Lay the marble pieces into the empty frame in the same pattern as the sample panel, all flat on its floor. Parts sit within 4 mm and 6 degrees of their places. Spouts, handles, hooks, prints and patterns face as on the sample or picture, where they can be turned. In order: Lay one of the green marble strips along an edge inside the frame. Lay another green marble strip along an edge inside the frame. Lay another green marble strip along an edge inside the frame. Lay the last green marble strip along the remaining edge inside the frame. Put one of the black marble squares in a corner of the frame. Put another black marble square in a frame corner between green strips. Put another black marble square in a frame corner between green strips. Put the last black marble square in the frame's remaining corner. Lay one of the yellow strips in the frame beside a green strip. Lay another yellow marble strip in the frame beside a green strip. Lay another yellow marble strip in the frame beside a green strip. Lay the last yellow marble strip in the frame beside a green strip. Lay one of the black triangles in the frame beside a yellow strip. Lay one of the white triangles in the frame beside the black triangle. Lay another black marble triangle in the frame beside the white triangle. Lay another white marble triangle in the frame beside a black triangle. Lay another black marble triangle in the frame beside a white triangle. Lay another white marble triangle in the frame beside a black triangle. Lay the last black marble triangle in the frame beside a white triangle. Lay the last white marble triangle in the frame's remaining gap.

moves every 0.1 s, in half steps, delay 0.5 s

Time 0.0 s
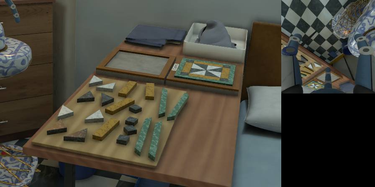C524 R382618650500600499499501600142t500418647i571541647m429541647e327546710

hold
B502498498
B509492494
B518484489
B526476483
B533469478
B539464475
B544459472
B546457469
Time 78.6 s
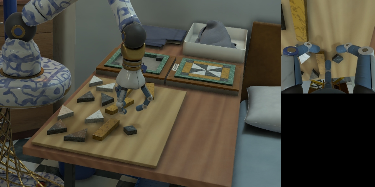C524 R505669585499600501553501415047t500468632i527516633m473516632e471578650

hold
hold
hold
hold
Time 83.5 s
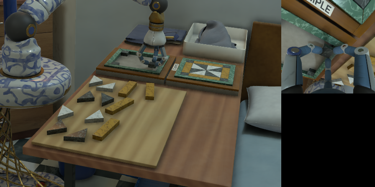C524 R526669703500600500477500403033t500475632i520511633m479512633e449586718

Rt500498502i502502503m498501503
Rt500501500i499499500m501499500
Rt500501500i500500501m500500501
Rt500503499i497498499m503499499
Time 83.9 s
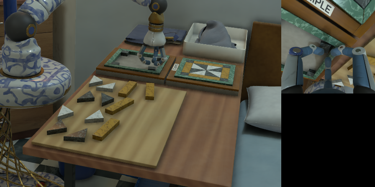C524 R526669703500600500477500403018t500481630i513507629m486508629e449585718

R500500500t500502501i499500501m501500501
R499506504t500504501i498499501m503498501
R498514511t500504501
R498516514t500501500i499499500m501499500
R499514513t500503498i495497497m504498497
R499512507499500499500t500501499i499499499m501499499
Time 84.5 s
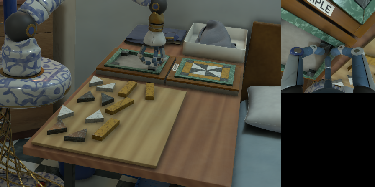C524 R526669703500600500477500403017t500482632i513508632m486508632e449585718

R500508503t500503499i497498498m504498498
R500506500t500504498i496498497m505497497
Rt500500501i502501501m499501501
R500502497500502500500i503502502m497502502
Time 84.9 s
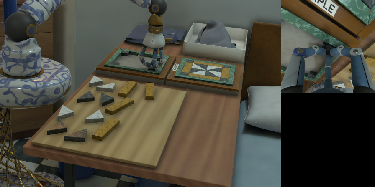C524 R526672705500600500477500403012t500485633i512507633m488507632e449587719

R500500497500504500500
R501500493500510500500
R502500491500514500500t500499501
R504500490500516500500i501500501
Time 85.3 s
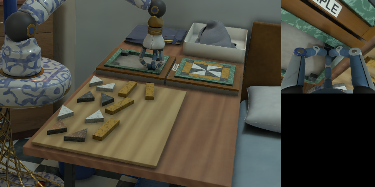C524 R526674706501600500477500403003t500489631i508504630m493504630e448588720

R504500490500516500500t500499501m499500501
R502502491500514500500t500499501
R501502493500510500500
R501502496500506500500t500499501
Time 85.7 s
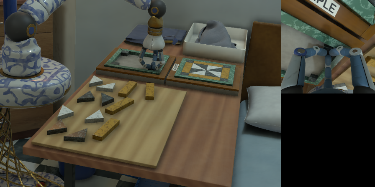C524 R526674705501600500472500404009t500487632i511506632m489506632e449588720

Rm500501501
Ri500501501
R500502500
hold
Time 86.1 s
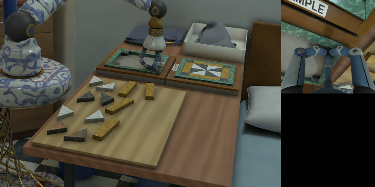C524 R526674703501600500462500408010t500487632i511506632m489506632e450588719

hold
R500482500
R500464500t500499502
R500452500501500501500t500501500e494484495
R500450500e494486495
R500468500t500501499
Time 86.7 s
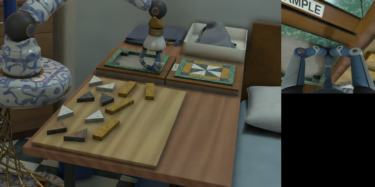C524 R527674703501600500460500408010t500487632i511506632m489506632e450588719

hold
hold
hold
Rt500499500
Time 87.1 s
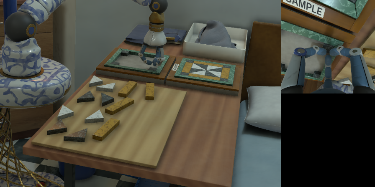C524 R527666703500600500460500408011t500487634i511507633m489507633e448585718

Rt500492506i507504506m493504506
Rt500475514i526514515m475514515
Rt500454517i542524517m458524517
Rt500447509i552529507m448529507
Rt500460501i538522499m462522499
Rt500477497
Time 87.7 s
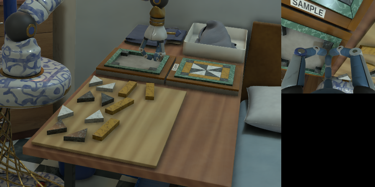C524 R527663703500600500460500408010t500487633i511507633m489507633e448584718

Ri508505497m492505497
Rt500496499
Rt500498500
Rt500500499i499499500m501499500
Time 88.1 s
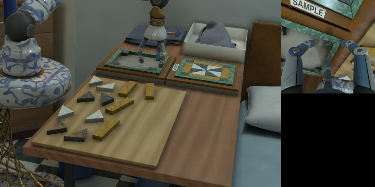C524 R527663703500600500460500408114t500437650i557533650m443533650e448584718

R497500492500498500500t500511499i494496500m506496500
R492500479t500510499i489494500m511494500
R482500454499496499500t500510499i490494500m510494500
R472500429499492499500t500506500i490495500m510495500
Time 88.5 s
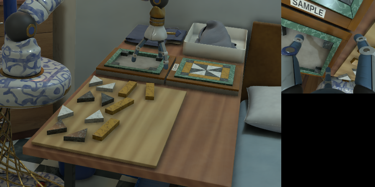C524 R527663703500600500460500408142t500422648i570541647m430541647e448584718

R463500407499488499500t500505500i490494500m510494500
R459500393496488499500t500504500i490494500m510494500e495468476
R456500385496488499500t500505500i490494500m510494500e500472473
R456500385496488499500t500506500i490494500m510494500e504470466
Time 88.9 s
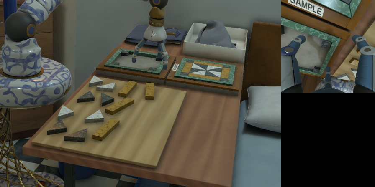C524 R525663699500600500461500408126t500430647i562536647m438536647e447582717

R456502385497488497500t500508500i490494500m510494500e509470460
R456502385497486497500t500508500i490494500m510494500e512472454
R456500385497486500500t500509500i490494500m510494500e516474450
R456500385497488500500t500509500i496498500m504498500e517476445
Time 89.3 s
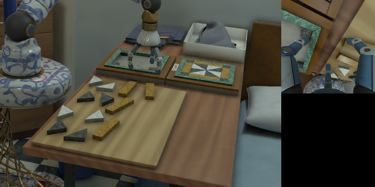C524 R517663678502600499469499405104t500437647i551529647m449529647e446575711

R457504386497488497500t500508500i495497500m505498500e521478441
R457510389497488497500t500511500m503498500e522484439
R462516404496490499500t500501499i497498499m503498499
R471520425497492500500t500505499i492495498m508495498
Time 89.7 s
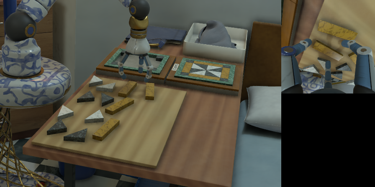C524 R508664653504600498479499402081t500446647i539523647m461522647e448568701

R481518453497494500500t500503500i499500500m501500500
R490514475
R497508492t500500501i502501501m498501501
Rt500502500i501501500m499501500
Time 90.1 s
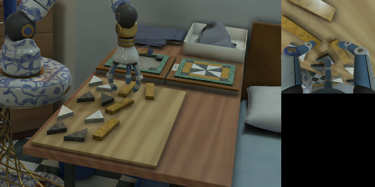C524 R498665628506600497488498401065t500457647i534519647m466520647e453564687

R501500499m499500500
hold
hold
R500506500500498500500t500501500
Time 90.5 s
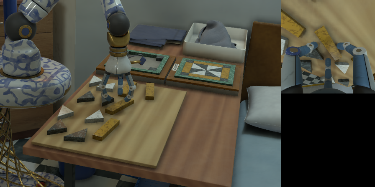C524 R495669619506600496491496400059t500460647i531518646m469518646e456564682

R499514499501496499500
R499524499
R500530500500500500500t500503500i498499500m502499500
R500522500t500508500i493496500m507496500
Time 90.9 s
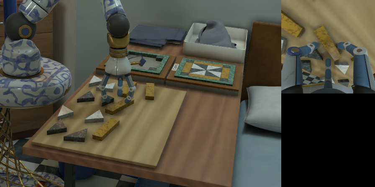C524 R495669619506600495491496400059t500462647i532519646m468518646e456565682

Rt500512500i490494500m510494500
Rt500508500i493496500m507496500
Rt500504499i496497499m505498499
Rt500505497i492495496m507497497
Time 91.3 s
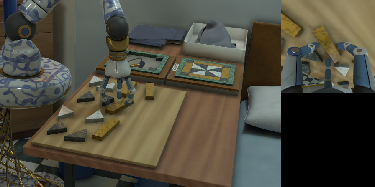C524 R495673618506600496493497400059t500463647i532519646m468518646e458566680

R500498500
R500484500t500507498i490494496m508497497
R502470504t500505499m507498498
R505458521500498500500i490494497m507499498e474486523
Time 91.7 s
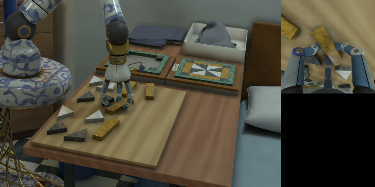C524 R495675619506600496493496400042t500472647i526516647m475514647e459567680

R512452540500496500500i491494497e466484534
R518462570500492500500m506501499e461486546
R525478595500490500500e460494556
R530490613500488500500e461502559
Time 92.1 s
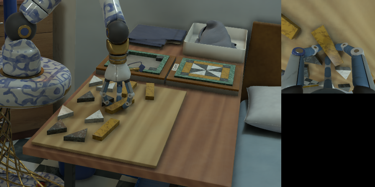C524 R495673619506600496493496400038t500474645i525515646m477512645e457565681

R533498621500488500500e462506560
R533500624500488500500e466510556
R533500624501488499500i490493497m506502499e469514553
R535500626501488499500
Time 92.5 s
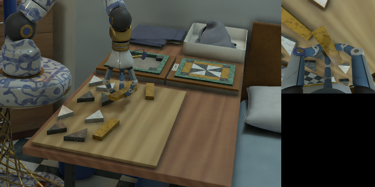C524 R498665630507600496497496400038t500475646i526515646m478512645e449563691

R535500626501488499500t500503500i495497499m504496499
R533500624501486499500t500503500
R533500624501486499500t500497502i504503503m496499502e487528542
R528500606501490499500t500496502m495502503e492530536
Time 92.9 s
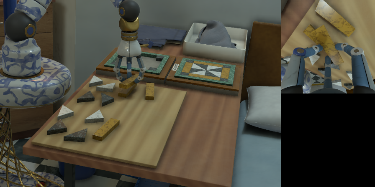C524 R505664657507600496506495400033t500477645i523513645m480512645e441565704

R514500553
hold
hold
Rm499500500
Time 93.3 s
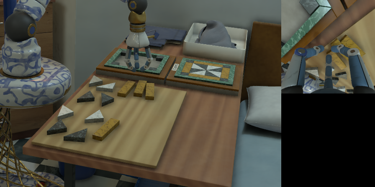C524 R513664685508600496516495401021t500480645i516509644m485510644e437570714

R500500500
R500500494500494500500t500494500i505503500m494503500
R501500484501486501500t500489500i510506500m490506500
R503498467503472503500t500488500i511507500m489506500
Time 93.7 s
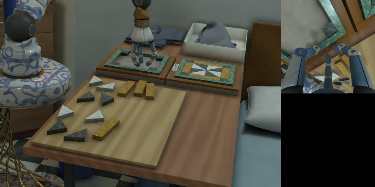C524 R515664696509600497519495402031t500476647i520511646m480512647e436572716

R503498452503456503500
R505500435503442506500
R507500423503430508500i502501500
R509498419503424508500e544488440
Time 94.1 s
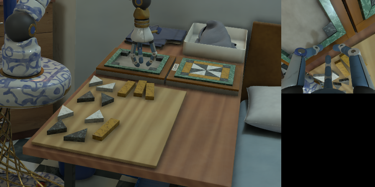C524 R515664695509600497522495403037t500473647i522513647m477513647e437571715

R507498417502424507500e541496445
R506504419502424507500e541500448
R506510422499426507500
R505516432497436506500
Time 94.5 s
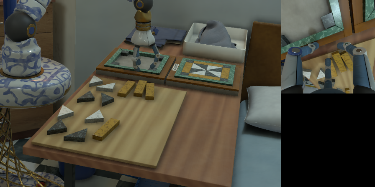C524 R516664683505600502556499417058t500463647i532519647m468518647e444566703

R504524445497448506500
R504526463499464504500
R503520481499482501500
R500514494499494499500
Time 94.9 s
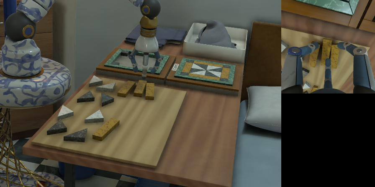C524 R517665665497600504592504461058t500463647i532519647m468518647e453566691

R499514499
R503510500500500500500
R506506500m499501500
R511506499
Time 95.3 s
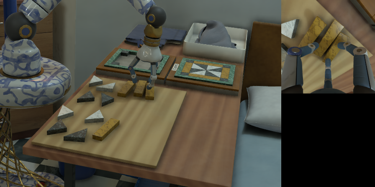C524 R518670654492600501600508494058t500463647i532519647m468518647e459569686

R517506499m499503501
R520504499i500503501m499504501
R518504500m499505501
R514500502i500504501
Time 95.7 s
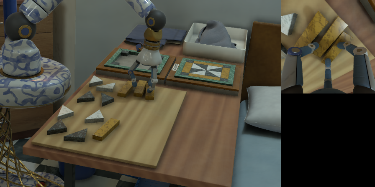C524 R519671654493600500600507496057t500463647i532518646m468517646e460570686

R510496501m499505501
R514490499
R527486497i501500500m499501500
R533490500m500498500
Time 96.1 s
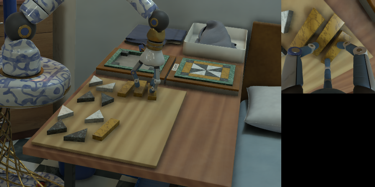C524 R521672654493600500600507496057t500463647i532516646m468516646e461571685

R530496500i500499500
R520498499
hold
hold
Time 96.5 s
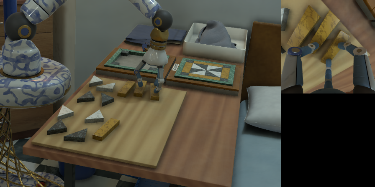C524 R525670654492600500600508496060t500463647i532520647m468521647e464573684

R500500500
hold
hold
hold
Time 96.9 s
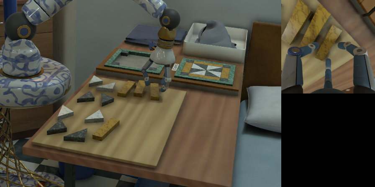C524 R530669654492600500600508496059t500463647i532519647m467519647e466576683

R497508500500498500500
R497516500500496500500e503508508
R497522500500496500500
R500526500
R503520500
R503512500
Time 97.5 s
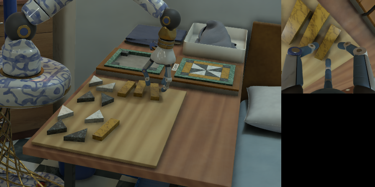C524 R530670654493600500600507497059t500463647i532519647m467519647e466576683

hold
R500502500
Rt500503500i497498500m502498500
Rt500509500i492495500m507496500
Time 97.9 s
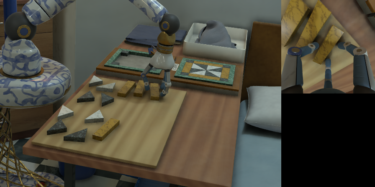C524 R530675654492600500600508498059t500463647i532519647m467519647e468578684

Rt500512500i489493500m511494500
Rt500502500m510494500
Rt500501499i498499499m501499499
Rt500504497i496497496m502498497
Rt500507497i497498497
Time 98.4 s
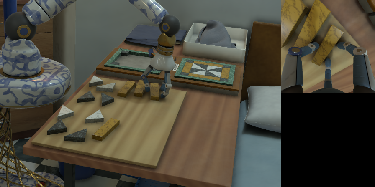C524 R531675654493600500600507498054t500466647i530518647m469518647e468579684

Rt500509498i493495497m506496498
hold
hold
hold
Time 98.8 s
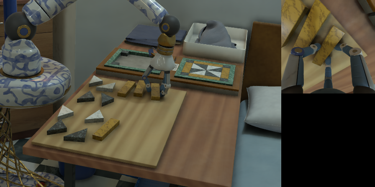C524 R531676654493600500600507498042t500469646i524514646m476515646e468579684

R500496500
R500490500
R500480500
R497470503
R491458519500502500500
R484452539500504500500
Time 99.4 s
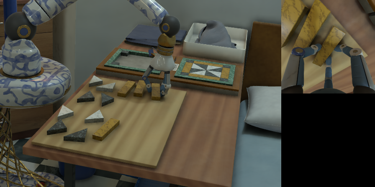C524 R531676654492600500600508498038t500471646i521514645m478515645e468579684

R474464568499506501500i497495499m502495499
R462480593500508503500e453478549
R455490610501508501500m503496499e448480555
R452496619501510501500
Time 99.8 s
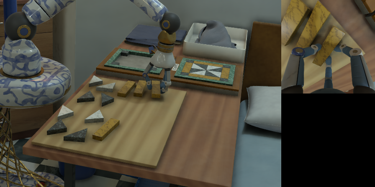C524 R530671654493600500600507498037t500471647i520514645m479515645e465575685

R451498623500510503500
R451498623500510503500
R451498620500510503500
R451500620501510501500e451500545
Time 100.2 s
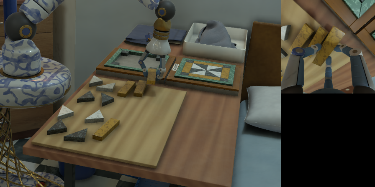C524 R524664671492600501599508493037t500471647i520514645m478514645e455570694

R454500617501510501500e454506545
R456500608501508501500
R466502585501506501500
R475506561501506501500
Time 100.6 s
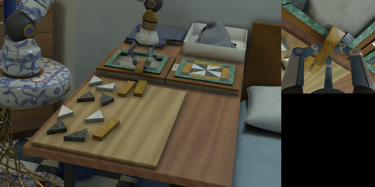C524 R513664698492600501599508485037t500471647i520514645m479514645e443567704

R486512533
R496514513
R500512503500500500500
R500508500
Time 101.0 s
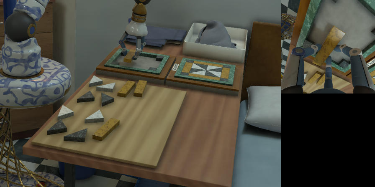C524 R503664723491600502597509479037t500471647i520514645m479514645e434568713

R499504499
hold
hold
hold
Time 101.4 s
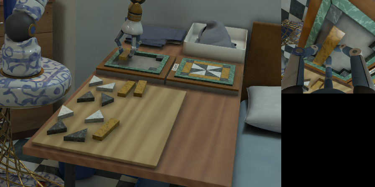C524 R501667729491600502597509477037t500471647i520514645m479514645e434570715

hold
R499500501
R497504503499500499500
R497516503
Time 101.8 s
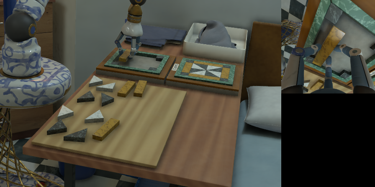C524 R500668729491600502597509477037t500471647i520514645m479514645e434570715

R499524501
R500518500
R499510499t500505499i497497499m502497499
R499506499t500502500i499499500m501499500
R501504499t500499500i501500500m499500500
Ri502501500m499501500
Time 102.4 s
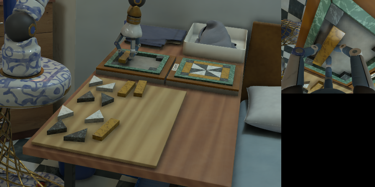C524 R500672730491600501597509477037t500471647i520514645m479514645e434571716

Rt500498499m498501500
Rt500498499i503501500m497502500
Rt500495499i506503500m494503500
Rt500494500i509503501m492503501
